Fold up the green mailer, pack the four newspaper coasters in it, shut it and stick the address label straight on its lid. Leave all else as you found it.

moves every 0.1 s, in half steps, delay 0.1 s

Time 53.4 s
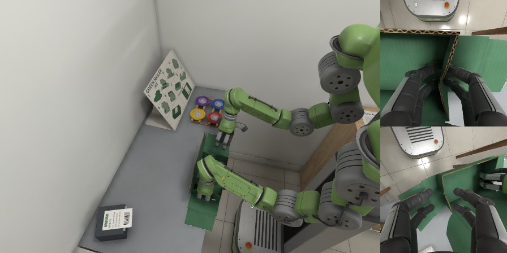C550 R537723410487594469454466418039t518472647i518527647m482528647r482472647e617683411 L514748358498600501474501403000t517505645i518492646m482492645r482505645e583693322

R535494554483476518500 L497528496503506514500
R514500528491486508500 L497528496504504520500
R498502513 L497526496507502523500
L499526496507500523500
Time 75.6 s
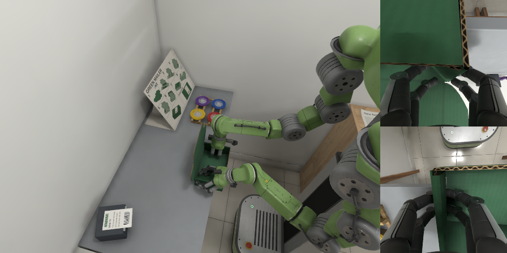C550 R532749419500599512474511404002t519491645i518509644m482510644r482492645e609689410 L511739372427564523472502404048t519530646i518466647m482482647r482524646e609696302

L496510493498498500500i500501500m500505500
L495508495m500505500
L496506499504506497500i500502499m500502499r500499500
L495506497509514494500t500488497i500520495m500518492r500483494
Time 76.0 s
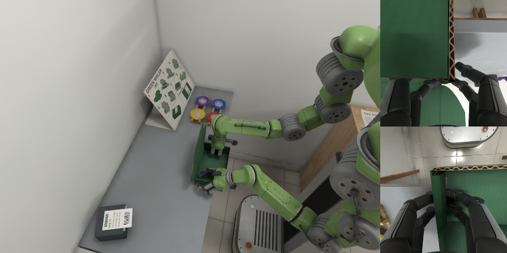C550 R532749419500599512474511404002t519491645i518509644m482510644r482492645e609689410 L511741371427564522472501404049t519530646i518465647m482486647r482524646e609696302

L495506495519526492500t500476492i500536487m500532481r500467485
L496504493527534491500t500470487i500545479m500541472r500460477
L494500493529534492500t500481491i500532484m500536474r500468481
L495498495525530495500t500487494
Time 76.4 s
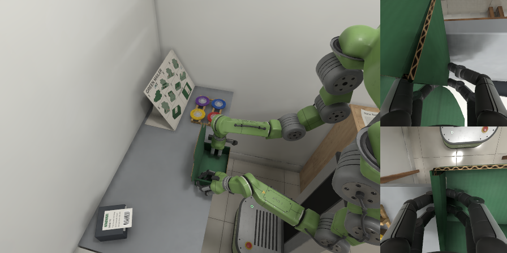C550 R532749419500599512474511404002t519491645i518509644m482510644r482492645e609689410 L511741371436564542457515411015t519513641i518482643m482492645r482514643e615695303

L496496499518522496500t500489495i500531484m500537474
Li500532482m500538472r500469483
L498498502502506500500m500539471
hold
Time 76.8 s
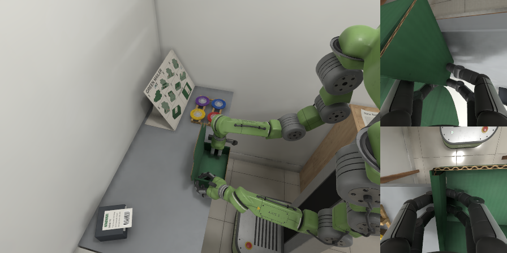C550 R532749419500599512474511404002t519491645i518509644m482510644r482492645e609689410 L510741370444559558446528421015t519511641i518481645m482490646r482513642e616696307

hold
Lt500490496
L498500502496500501500t500493498i500526486m500534476r500473487
L500502502487488505500t500499500i500518491m500527483r500480492
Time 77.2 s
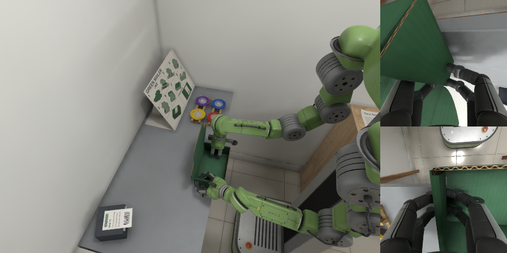C550 R532749419500599511474511404002t519491645i518509644m482510644r482492645e609689410 L510741370444559559446528421013t519511641i518482644m482491646r482513642e616696307

L503502504477476509500t500503502i500512494m500522487r500486496
L501504506476470513500t500506503i500506497m500516491r500492498
L501508504477470515500t500506502i500502498m500513493r500494498
L500510500483474516500t500505501i500499500m500511494r500495498
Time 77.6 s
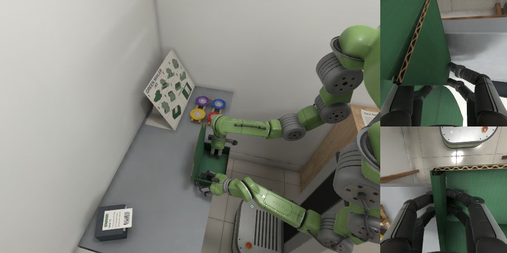C550 R532749419500599511474511404002t519491645i518509644m482510644r482492645e608689410 L511741370435562544456516412015t519514643i518483644m482492645r482514644e615695302

L498516498489482515500i500498501m500508496r500495498
L499522496495488513500t500502501i500497502m500508497r500496499
L499526494496494509500t500502500i500497501m500507497r500497499
Lt500502500m500507497r500498499
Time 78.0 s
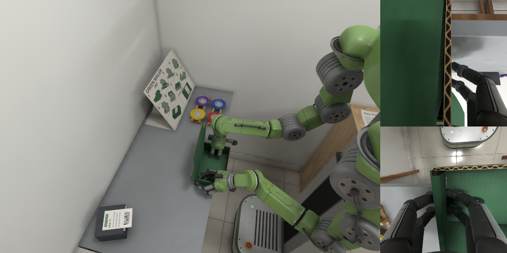C550 R532749419500599511474511404002t519491645i518509644m482510644r482492645e608689410 L510742371421556525471502404024t519520644i518480644m482490645r482515644e611696300

Lm500508497
R496502501500500500500 L496502501500500500500
Lr500498500
hold
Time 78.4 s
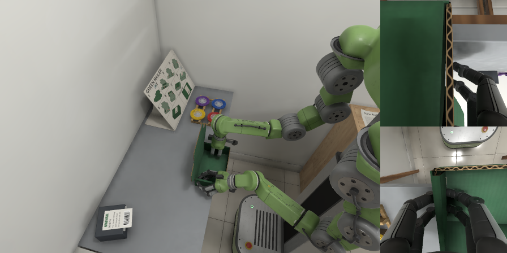C550 R532748419500599512474511404002t519491645i518510644m482510645r482492645e609689410 L510743371420554524471501404028t519522644i518478644m482489645r482515644e611696299

hold
hold
hold
R502512500t500527484i500464477m500464477r500536475 L498512498t500501501i500499501m500506498r500498500
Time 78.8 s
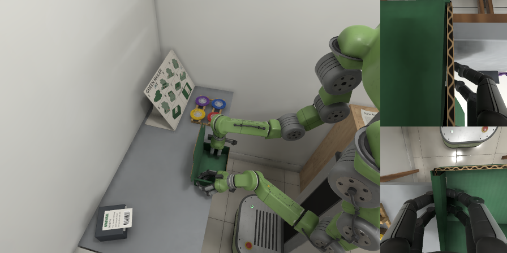C550 R531748419500599511474511404002t519491645i518510644m482511645r482492645e608689410 L510743371420554525471501404028t519522644i518478644m482490645r482516644e611696299

R502518500t500521489i500472485m500472484r500529483 L495522497498496502500t500502501i500497501m500505499r500499500
R502522500t500516493i500480491m500480490r500521489 L493530497t500503501i500497501m500504499r500501500
Rt500512495i500484494m500484493r500517492 L493538495498496502500i500497500m500503499
R502524500t500510496i500488496m500488495r500514494 L491542494i500497500r500501500
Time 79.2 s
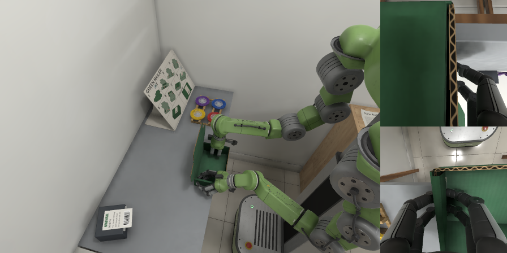C550 R531748419499599512474511404003t519491646i518509644m482511645r482491645e608689410 L510744371420554524472500404032t519524645i518476645m482490645r482516645e610696300

Rt500509497i500491498m500491497r500512496 L489542494497494507500t500501500m500503499
Rt500508497i500493498m500493497r500510496 L489542494500492508500
Rt500507498i500494499m500494498r500509497 Lt500501500i500499500r500501500
Rt500507498i500495500m500495499r500508498 Lm500504499
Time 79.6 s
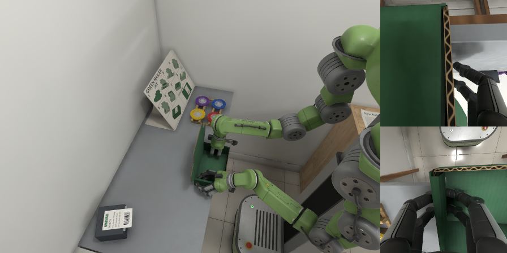C550 R531748419498599512474511404004t519490646i518509644m482511645r482490646e608689410 L510744371420556522472496404036t519525645i518473645m482488646r482517645e610697301

Rt500506498i500496500
Rm500496500r500507498 Li500499500
Ri500497501
Rt500506498
Rm500497500r500507498
hold
Ri500498501
Rr500507498
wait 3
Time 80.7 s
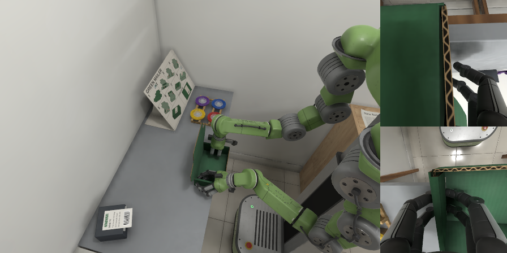C550 R531749419499599512474511404004t519489647i518509644m482511645r482490647e608689410 L510744370420556521472495404038t519526646i518472645m482487646r482518645e609697301

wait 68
L494526499510494500500
R502526502t500512494i500488496m500488495r500516492 L494510499509496494500t500493498i500510498m500515494r500490497
Rt500522488i500475487m500474486r500530482 L492494500505496497500t500483494i500525491m500528485r500476489
Rt500532480i500464476m500463475r500542469 L492480500498496502500t500474488i500538482m500539473r500465479
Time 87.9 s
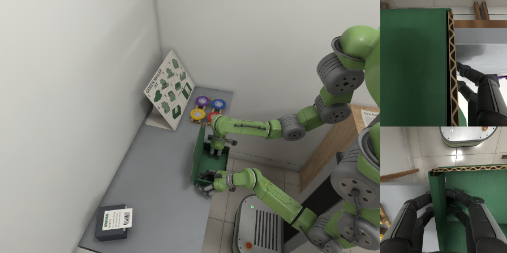C550 R531749419499599512474511404004t519489647i518509644m482510645r482490647e608689410 L510745371424561523472501404035t519525645i518474645m482488646r482517645e610696302

Rr500541470 L494480501500498500500t500480491i500532484r500467480
L496490501500500498500t499487494i500523489m500537475
Ri500465478 L496496501500500498500i500512495r500471482
L496500501500498498500t500488494
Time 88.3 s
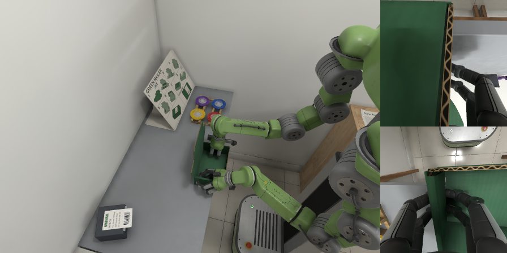C550 R531749419499599511474511404002t519490646i518508642m482509643r482491646e608689410 L510742371425563521473500404004t519512641i518492639m482492644r482511642e609696302

L496502501499498496500
L496502501i500513494
L496502501499500496500
L496504501501502496500
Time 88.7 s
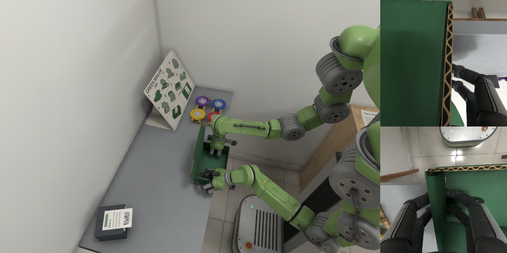C550 R531749419499599511474511404002t519490646i518508642m482509643r482491646e608689410 L510743371426564520473500404004t519512641i518492640m482492644r482511642e609696303

L496502499507508494500
L497500496513516493500
L497498496520526490500t500488494
L495496495528534488500i500514493r500471483
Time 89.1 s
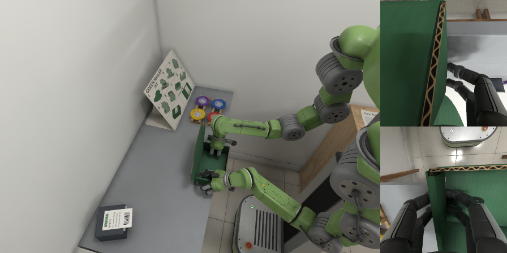C550 R531749419499599512474511404002t519490646i518508642m482509643r482491646e608689410 L510743371430566528467505406004t519511641i518491641m482492644r482511642e611696303

L493494495533536491500i500515492
L493492495533536493500i500517490m500537473
L495488497528532496500
R505524503 L497486496522526500500
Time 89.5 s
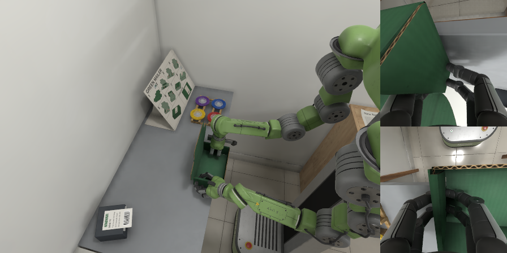C550 R531749419499599511474511404002t519490646i518508643m482509643r482491646e608689410 L509743370443563553450524417005t519511641i518490642m482492645r482512642e614696307

L497488496515518501500i500517491
Lr500469483
Lm500537471
Lm500537470
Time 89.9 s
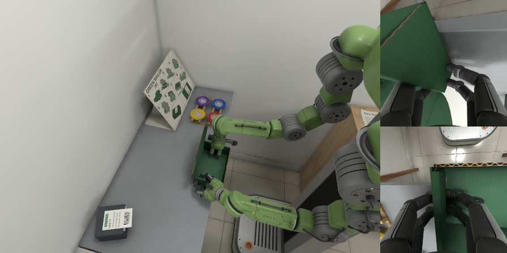C550 R531749419497599512473511404002t519491646i518509643m482508642r482491645e609689409 L509742371451559564442533425007t519512641i518489642m482492646r482513642e613696309

L498494498505508503500t500490495i500514493m500534474r500472486
L500496500495496507500t500496498i500505498m500527481r500480492
L500498502484482511500t499500500i500499501m500522486r500486496
L501498504478474515500t499504501i500494502m500517489r500492498
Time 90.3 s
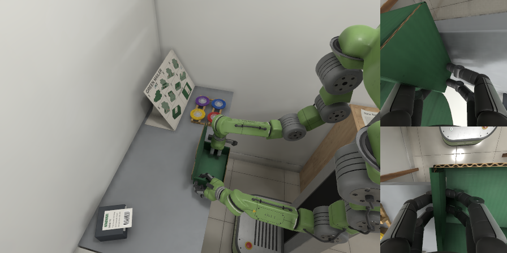C550 R531749419498599512474511404002t519491646i518509643m482509643r482491645e609689410 L509742370448560560445530422008t519512641i518488642m482491646r482512642e614696308

L497498507477472517500t500507503i500492503m500515491r500496499
L498500509477470519500t500508503i500495501m500511494r500498499
L497504507484472520500t500506502i500497501m500509496r500499500
L497506505491480518500i500498500m500508496r500499500
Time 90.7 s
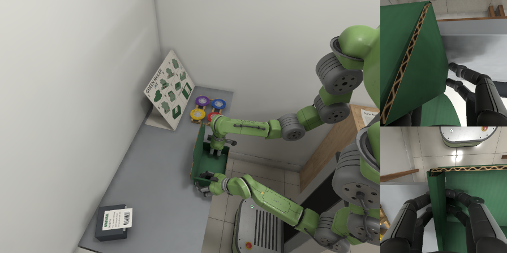C550 R531749419499599511474511404002t519490646i518508642m482509643r482491646e608689410 L509743370431564535462509408021t518518644i518481644m482491645r482512643e613695302

L496508503497488513500t500502500i500498500r500499500
Li500498500m500507497r500500499
Lt500501500i500498500r500501500
hold
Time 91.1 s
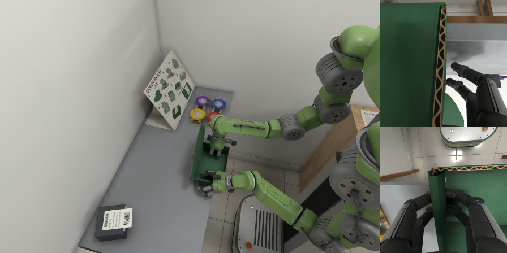C550 R531749419499599512474511404002t519490646i518508642m482509643r482491646e608689410 L509744370423559525470502405026t518521644i518480644m482490645r482512644e611696301

R498502502 L498502502500500500500t500498500i500503500m500510497r500497500
Lt500497500m500511497r500495500
Lt500497500
Lr500495499
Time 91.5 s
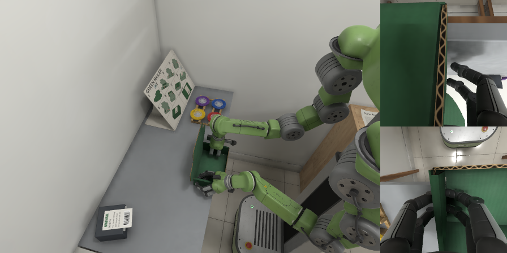C550 R531749419500599511474511404002t519491646i518509643m482509644r482491646e607689410 L509745371424559526469502405024t518520644i518481644m482492646r482513644e611696301

Ri500463476r500540471 Lm500510496
hold
hold
hold
hold
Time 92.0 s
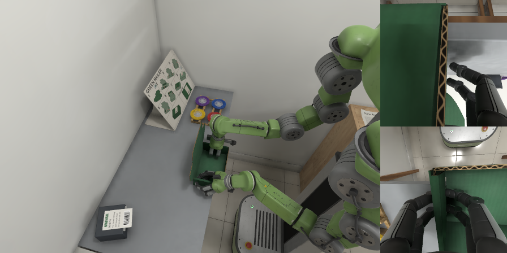C550 R531749419500599511474511404002t519491646i518509643m482509644r482491646e607689410 L509745371423559526470502405021t518518644i518482644m482492646r482513645e611696301

hold
Lm500509496
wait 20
R502512502 L500506498499496504500
R502518502 L500512498498494509500
R504520501 L499518496498494509500
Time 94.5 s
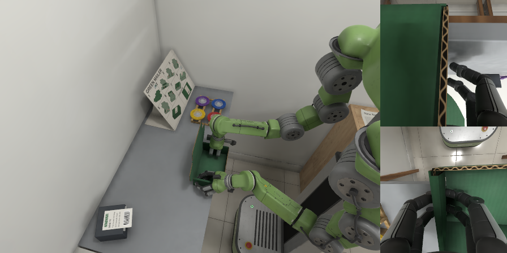C550 R530749419500599511474511404002t519490646i518508643m482509644r482491646e607689410 L509745371422558525471501404021t518518644i518482644m482491646r482513645e611696301

R502524502 L497526496500494510500m500510496
R502524502 L497530496500494510500
L497532495498494511500
hold
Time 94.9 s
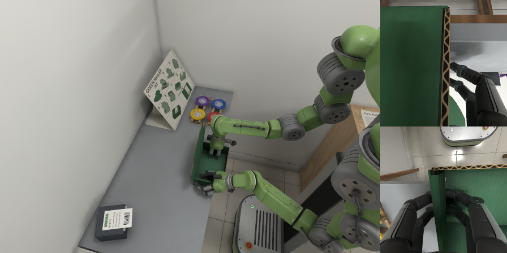C550 R531749419499599512474511404002t519490646i518508643m482509643r482491646e607689410 L509744371421556524471500404021t518518644i518482644m482491646r482513645e610696301

L497534496502492508500
hold
hold
L498534498
Lr500497499
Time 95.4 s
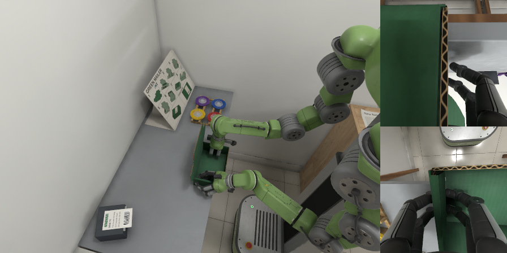C550 R530749419499599512474511404002t519490646i518508643m482509643r482491646e607689410 L509744370420556522472499404021t518518644i518482644m482490647r482512644e610696302

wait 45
Rt500529482i500465478m500465478r500539473 L498530498
R502520502498500498500t500515493i500482492m500482492r500521490 L496514501i500499500m500509496r500499499
R503516504496500501500t500499500i500499500m500499500r500501500 L496496503503494505500t500501501i500498501m500500498r500503500
R505508503494500501500i500501500m500501500r500499500 L494486501503492504500t500502502i500497502m500491500r500507502
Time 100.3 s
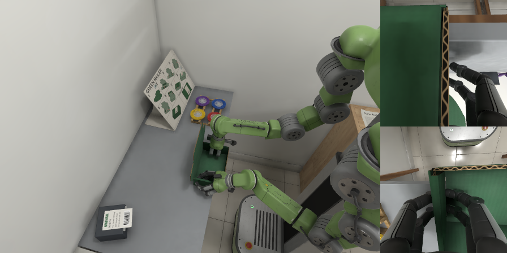C550 R530749419499599511474510404002t519490646i518508643m482509644r482490646e607689410 L509744371421557523472499404021t518519644i518482644m482491646r482513645e610696302

R505496503494500501500t500499500i500502501m500501500 L492478502500492500500t500502502m500488501r500507502
R505474503494498501500t500499500i500502501m500501500r500499500 L500486500496498478500t500502501m500488501
R505450503494500501500t500498499i500502500m500502499r500498499 L509498496493502455500m500494501
R506436501495500503500t500490499i500512501m500511501r500489499 L517504494493506436500m500498500r500502500
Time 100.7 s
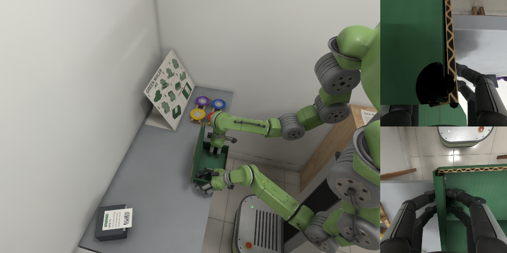C550 R531745420498600507475506403008t519487647i518511644m482512644r482488647e609689410 L508742370428567520474501403026t518521646i518479646m482479647r482520647e609696303

R508430500495500505500t500485500i500519502m500520502r500484500 L519508494495508424500
R511430506495500505500t500482500i500522502m500522502r500481500 L521512494500510418500
R515438511495500505500t500482501i500521502m500521502r500481501 L521514494502510420500
R512462508t500482500i500520501m500519501r500481500 L519512494505508432500
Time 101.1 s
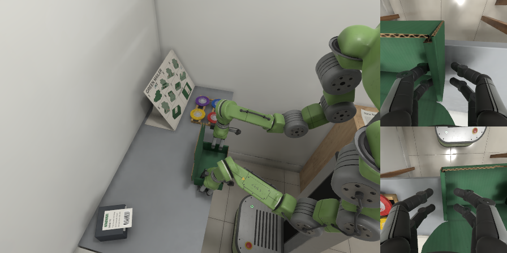C550 R533730420494600503475501403045t519470646i518530646m482531646r482471646e611685410 L514745369475595521473514405027t518521646i518479646m482478647r482521647e597693314

R507484503t500482500i500520500m500519500r500481500 L515508495504504448500
R502496502500500500500t500483500i500519500m500519500r500481500 L509506496502502471500
R502500500t500484500i500518500m500517500r500482500
Ri500510500m500510500
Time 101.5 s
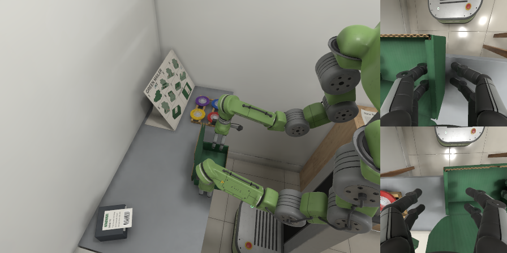C550 R533727422493600502475500403091t519447647i518554647m482555647r482448647e612683411 L517748368505597523476524406027t518521646i518479646m482479647r482521647e584689321

Ri500504500m500503500
hold
hold
R491496516500500498500 Lt500496500i500504500m500505500r500495500
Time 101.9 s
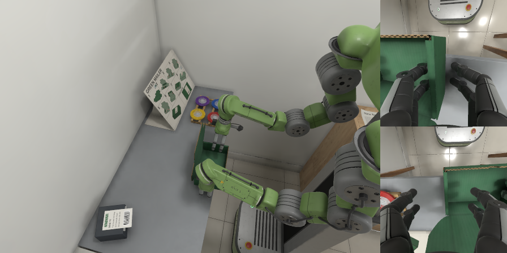C550 R534727421493600502475500403105t519440647i518561647m482561647r482439647e612683411 L517747368506597523476524406027t518521646i518479646m482479647r482521647e583689321

R482490534 L502502500
R476486544500500498500 L502504500t500496500i500504500m500505500r500495500
R475488546499500496500 L502504500t500496500i500504500m500505500r500495500
R475488546499500496500 L500502500t500496500i500504500m500505500r500495500
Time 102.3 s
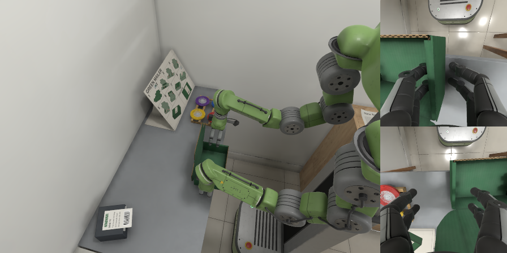C550 R529725429495600501475500403106t519440647i518561647m482561647r482439647e607682412 L517748368506597523476524406019t518517646i518482646m482483647r482517647e583689321

R475486546500500498500 L496500499t500496500i500504500m500506500r500495500
R478486543500500498500 L484500499500502500500t500496500i500504500m500506500r500495500
R478488541499500496500 L469500500t500496501i500504501m500503500r500495500
R479490537 L454500503t500496500i500504500m500500499r500500499
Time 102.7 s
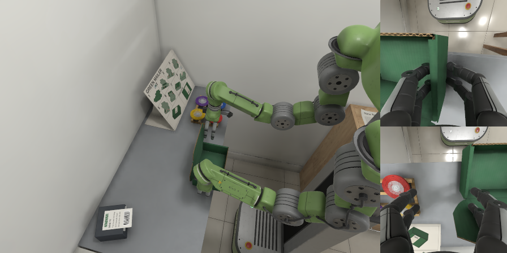C550 R524723437497600500475500403106t519440647i518561647m482561647r482439647e598679416 L516748368506597523475524406011t518513646i518486646m482487647r482512647e582689321

R482490532 L442500504500502500500t500501500i500502500
R489492525502502500500 L431498502t500495498i500508497m500512496r500492497
R491494516502502498500 L427498503500502502500t500490495i500515493m500519492r500484494
R495496507 L427498503500502502500t500485493i500519490m500523489r500479490
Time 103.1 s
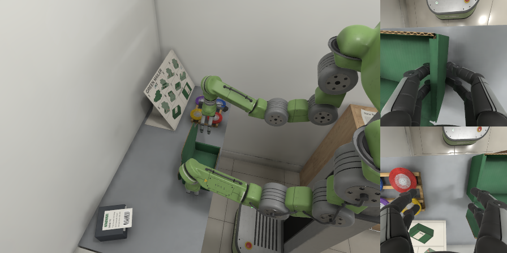C550 R520721445499600500474500403106t519440647i518561647m482561647r482439647e592676420 L501748369507597523474524406007t518511647i518489647m482489647r482510646e570686325

L429496502500502502500m500521490
L435496501500502502500t500487494r500480491
L445496501500502502500
L459496500500502502500
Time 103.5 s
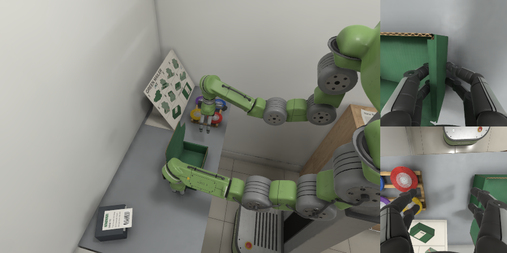C550 R520721446500600500474500403106t519440647i518561647m482561647r482439647e591676421 L486748370507597523472524407005t518510646i518489646m482489647r482509646e555681329

L476498501
L490498500
hold
hold
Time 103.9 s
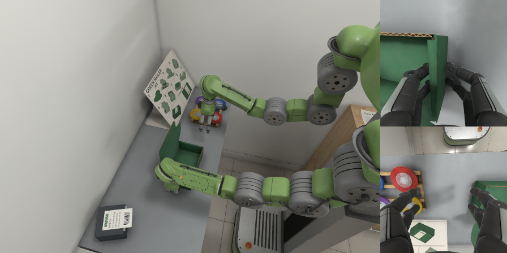C550 R519721446500600500474500403106t519440647i518561647m482561647r482439647e591676420 L481748370507597523472524407005t518510646i518489646m482489647r482509646e549677331

hold
hold
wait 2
R504498499
hold
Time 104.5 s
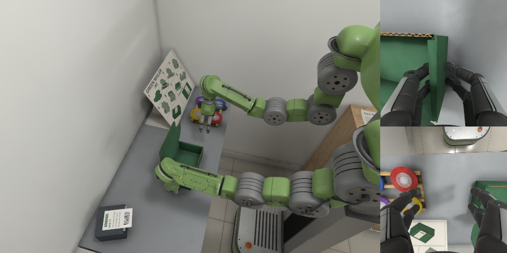C550 R520721446500600500474500403106t519440647i518561647m482561647r482439647e591676420 L481748370507597523472524407005t518510646i518489646m482489647r482509646e549677331

hold
hold
L505498497 B501500500
L509498492t500488494r500480489 B503498500
L512498487 B506496500
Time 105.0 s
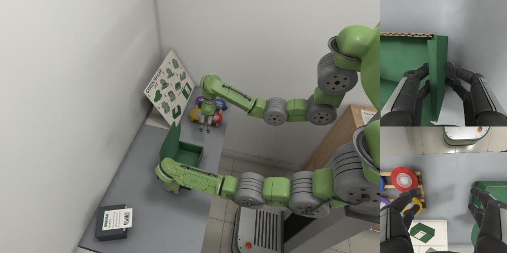C550 R520720446500600500474500403106t519440647i518561647m482561647r482439647e591676420 L481748370507597523472524407005t518510646i518489646m482489647r482509646e550678330

L513498485 B508495499
L517500482 B510494499
L518500480 B511493499
L520498480 B512493499
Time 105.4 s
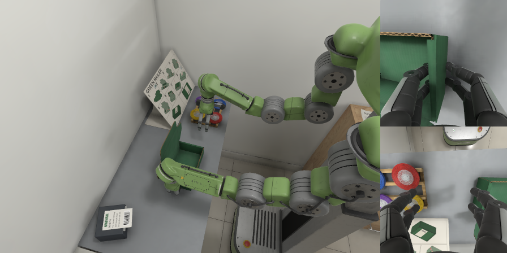C550 R517720449500600500474500404106t519440647i518561647m482561647r482439647e588676423 L481748370506597523471524407004t518510646i518489646m482489647r482509646e550680331

L518498480 B510494498
L515498483 B508496499
L512498487 B505497500
hold
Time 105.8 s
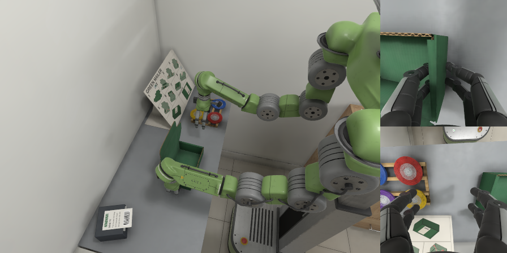C550 R514721453500600500473500404106t519440647i518561647m482561647r482439647e585676427 L481748370507597522471523407004t518510646i518489646m482489647r482509646e551682333

hold
hold
R502498498
hold
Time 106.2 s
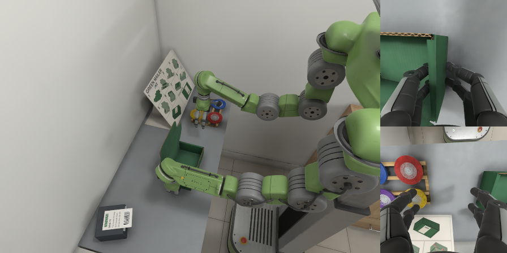C550 R514720453500600501473500404106t519440647i518561647m482561647r482439647e585676428 L481748370507597523471524407004t518510646i518489646m482489647r482509646e551682333

hold
hold
hold
hold
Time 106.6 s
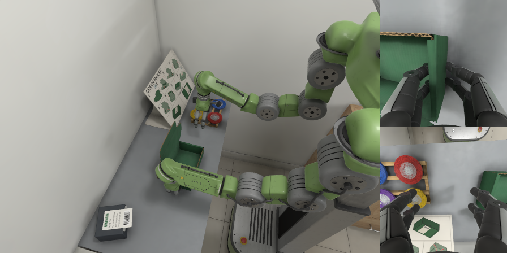C550 R513721453500600500473500404106t519440647i518561647m482561647r482439647e585676428 L481748370507597523471524407004t518510646i518489646m482489647r482509646e551682333

R544510546500536500500 L502500500
R582524592500568500500 L502504500
R584534593500564500500
R566538574500542500500 L504502499
